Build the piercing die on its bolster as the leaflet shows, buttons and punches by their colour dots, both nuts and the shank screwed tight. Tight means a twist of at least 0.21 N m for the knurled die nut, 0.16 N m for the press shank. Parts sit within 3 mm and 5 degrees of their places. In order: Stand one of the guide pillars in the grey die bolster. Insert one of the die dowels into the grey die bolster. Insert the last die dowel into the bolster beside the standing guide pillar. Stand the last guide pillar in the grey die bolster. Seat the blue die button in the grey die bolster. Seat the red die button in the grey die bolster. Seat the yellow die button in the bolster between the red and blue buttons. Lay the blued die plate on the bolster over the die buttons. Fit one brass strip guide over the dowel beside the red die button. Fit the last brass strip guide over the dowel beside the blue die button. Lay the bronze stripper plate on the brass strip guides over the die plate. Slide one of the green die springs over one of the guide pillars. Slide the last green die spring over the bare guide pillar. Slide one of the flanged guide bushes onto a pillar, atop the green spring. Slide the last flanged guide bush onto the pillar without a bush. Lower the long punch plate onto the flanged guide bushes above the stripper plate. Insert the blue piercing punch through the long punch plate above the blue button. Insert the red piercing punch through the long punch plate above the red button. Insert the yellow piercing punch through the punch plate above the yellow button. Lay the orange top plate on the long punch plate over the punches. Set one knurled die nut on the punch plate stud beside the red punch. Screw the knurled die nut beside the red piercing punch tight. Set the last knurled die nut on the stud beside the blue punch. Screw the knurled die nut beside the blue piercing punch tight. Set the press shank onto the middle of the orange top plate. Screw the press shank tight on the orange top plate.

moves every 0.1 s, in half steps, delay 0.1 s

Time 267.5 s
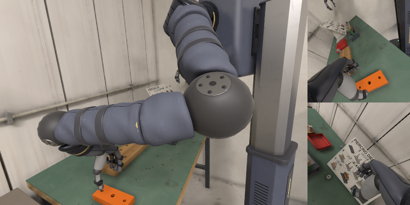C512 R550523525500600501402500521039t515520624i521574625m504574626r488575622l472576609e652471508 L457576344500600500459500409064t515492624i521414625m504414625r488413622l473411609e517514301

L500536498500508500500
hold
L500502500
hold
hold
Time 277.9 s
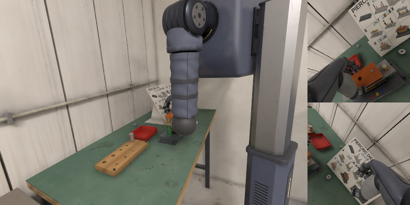C512 R550523525500600500402500521039t515520624i521574625m504574626r488575622l472576609e652471508 L522562457502600502587499451042t515482624i521425625m504425625r488425622l473429610e521548374

L502504500
L500504498
L500504498
hold
hold
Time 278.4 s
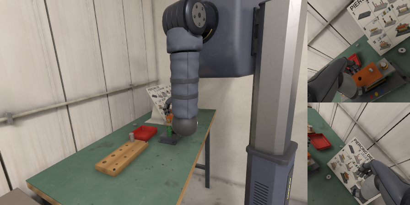C512 R550523525500600500402500521039t515520624i521574625m504574626r488575622l472576609e652471508 L522565457502600502587499451042t516482624i521425625m504425625r488425622l473429610e521548372

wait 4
L502494498
hold
hold
hold
Rt500497501i499504501m500497498r500499499
Rt500488502i498514502m500483488r500490496l501495500
Rt500477500i496524500m501473471r501473479l504480492
Rt500473498i495526497m502476461r502468459l507463473
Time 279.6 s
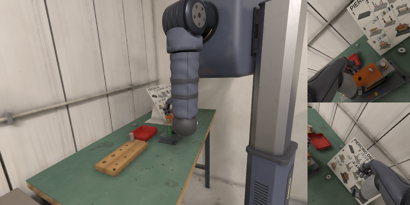C512 R550523525500600500402500521043t515516626i520579627m504568622r488572621l472575609e652471508 L522565457502600502587499451042t516482624i521425625m504425625r488425622l473429610e521548372

Rt500479497i496518496m502487466r502479455l506469457
Rr501492470l503485463
Rm500498492l500498480
Rm500500495r500500498l500500495
Rr500500498l500500498
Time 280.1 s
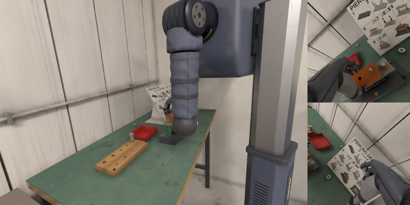C512 R550523525500600500402500521071t515488623i515606623m506543578r490539571l479538564e652471508 L522565457502600502587499451042t516482624i521425625m504425625r488425622l473429610e521548372

Rr500500498l501500498
Rm500500499 Lt501471492m500509498
Rr500500498l500500498
hold
R497500493500498500500t500510501i500487502r500501498l500501499 L500500498t500481496i499511498m500506499r500503499
R484504478500490500500t500517502i500481502l500501499 Lt500495500i500503500m500501500r500501500
R469514463500480500500t500515501 Lt500501500i500499500m500499500r500499500l500499500
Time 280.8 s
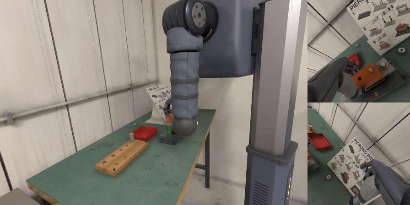C512 R550523525500600500402500521069t515490623i515603624m506544574r490539567l479538560e652471508 L522565457502600502587500451043t515482624i521425625m504425625r488425622l473429610e521548372

R458534455500472500500t500512500i500487500 Lt500502500i500498500m500498500r500498500l500497500
R456556454500468500500t500511500i500488500 L500498500t500503500i500497500m500497500r500496500l500496500
R463574460500466500500t500513500i500490500 L500498500t500506500i500495500m500495500r500495500l500492500
R472586468500464500500t500505500i500497500m500500499r500500499 L500492498t500507500i500493500m500493500r500493500l500488500
R481590476500462502500t500498500i500499500m500500499r500500499 L500472498t500505500i500495500m500495500
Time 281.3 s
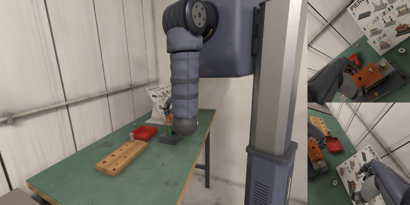C512 R541533515501600500400501498037t515510625i515580625m506544574r490540566l478539560e642477512 L522565457502600502587500451049t515486625i521422626m504422626r488422622l473425610e521548372

R486594481500462502500t500502500i500499500m500500501r500501500e462534506 L492452500t500501500
R488596487500464500500m500500501r500500501e460538504 L469436500
R489596492500464500500e459546500 L445436499498500502500
R491598492500464500500i500497500r500499500 L418454499
R495594493500464500500i500499500 L400472500
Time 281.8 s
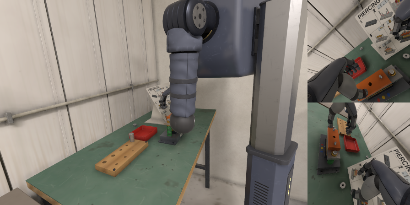C512 R536561509500600500408500461029t515516625i515576625m506544575r490540566l478539560e631489513 L516552457501600502587500451060t515490625i521416626m504416626r488416622l472414610e518547378

R497588495500466500500t500501500 L392486498e438494495
R498576498502470502500 L390494498
R498560498502476502500t500501500r500501500 L390498498
R500542500502482500500 L392500498500500502500
R500520500 L392500498
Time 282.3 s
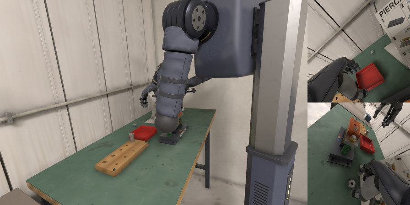C512 R535582508500600500422500437028t515517625i515575625m506544575r490540566l478539559e621502510 L490548456502600501587499451060t515490625i521416626m504416626r488416622l472414610e503545377

R500506500500498500500 L392500498
L392498498
R500498500 L392498498500500502500e446480493
L390500498e446476493
L395500496e452478496
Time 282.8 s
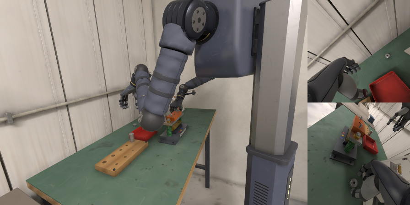C512 R535586508500600500426500433027t515517625i515575625m506544575r490540566l478539559e619503509 L460548455501600501587499451059t515490625i521416626m504416626r488416622l472414610e489541375

L405500496e459480500
L418498499500498502500e467480503
L437498499
L457500499500500502500
L480500500
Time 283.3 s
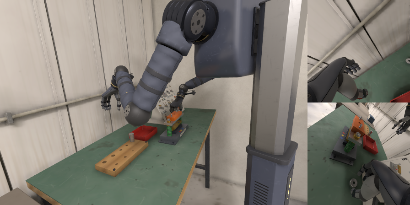C512 R535586508500600500426500433027t515517625i515575625m506544575r490540566l478539559e619503509 L433548454500600500588499452059t515490625i521416626m504416626r488416622l472414610e479535375

hold
hold
L500500498
hold
hold
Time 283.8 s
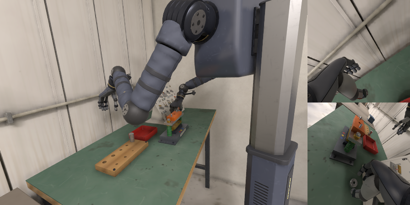C512 R535586508500600500426500433027t515517625i515575625m506544575r490540566l478539559e619503509 L430548454500600500587500451059t515490625i521416626m504416626r488416622l472414610e478535375

hold
L500502500
hold
L500500500
hold
R500504500
R500518502
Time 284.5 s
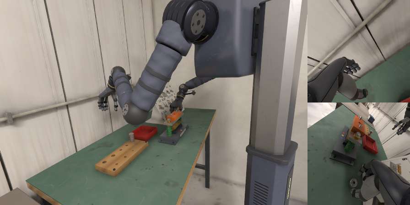C512 R535586508500600500426500433027t515517625i515575625m506544575r490540566l478539559e619503509 L430548454500600500587500451059t515490625i521416626m504416626r488416622l472414610e478535374

R498530502
R498530500
R500524500
R500512500
hold
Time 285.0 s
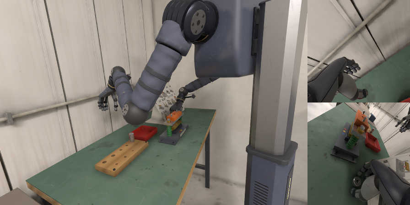C512 R534593508500600500426500433027t515517625i515575625m506544575r490540566l479539559e617507507 L430548454500600500587500451059t515490625i521416626m504416626r488416622l472414610e478535374

hold
Rt500505500i500495500
hold
Rt500505500
Rt500505500i500495500
Rt500505500i500495500
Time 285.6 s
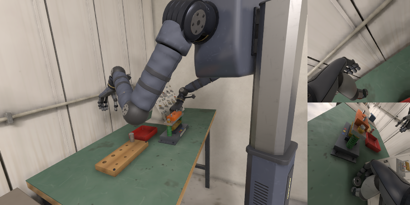C512 R534592508500600500426500433021t515522625i516571625m506544575r490540566l479539559e617507507 L430548454500600500587500451059t515490625i521416626m504416626r488416622l472414610e478535374

Rt500505500i500495500
Rt500505500i500495500
Rt500505500i500495500
Rt500503499i500497499
Rt500508498i500492498m500500498r500500498l500500499
Rt501513496i502488496m500500497r500500497l501500497
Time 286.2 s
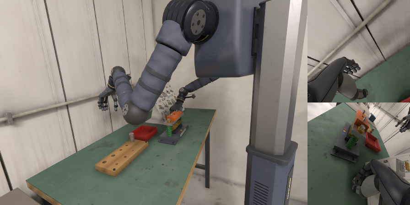C512 R534592508500600500426500433013t515527625i515566626m506544575r490540566l478539559e617507507 L430548454500600500587500451059t515490625i521416626m504416626r488416622l472414610e478535374

Rt501513496i502487496m500500497
Rt501514496i502486496m500500497r500500497l501501497
Rm500500497r500500497
Rm500500497l500500498
Rm500500497r500500497l500500498
